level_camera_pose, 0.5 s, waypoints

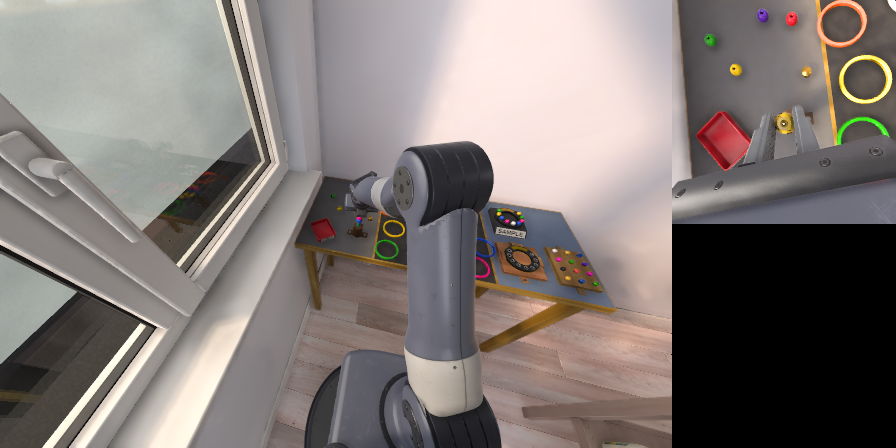R 92 597 588, 5 87 48, 99 -1 -10, 23. Camera 733, 0 75 66, 100 0 0
R523649397505587548599499490023

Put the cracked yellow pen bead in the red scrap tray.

R519639398505587548599500490020
